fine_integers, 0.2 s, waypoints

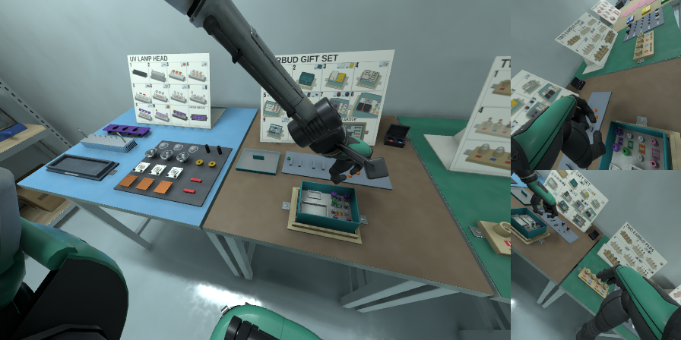R 302 -421 235, 0 0 -100, 98 21 0, 96, tips 15 -12 123, 21 106 124, 4 106 125, -13 107 122, -28 104 102. L 500 -53 92, 7 -8 -99, -74 66 -11, 6, tips 18 -31 106, 18 -62 107, 6 -44 74, -10 -40 66, -21 -39 59. Base. Camera 170 33 424, 62 30 -72, 36 -93 -8
30183,-42147,23466,19702,24468,-20,9600,1505,-1210,12305,2109,10570,12422,398,10637,12530,-1252,10677,12160,-2815,10442,10219,50009,-5263,9204,-12681,28323,-1574,647,1785,-3145,10621,1826,-6219,10720,646,-4364,7384,-974,-3997,6571,-2119,-3900,5925,0,0,0

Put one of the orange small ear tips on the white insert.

30200,-42191,23490,19705,24465,-1,9600,1492,-1200,12307,2112,10562,12425,393,10631,12533,-1256,10666,12164,-2815,10434,10224,51794,-5941,9265,-15105,27116,-1241,604,1796,-3138,10622,1823,-6226,10716,569,-4375,7378,-979,-3992,6558,-2094,-3894,5931,-4,-2,-1
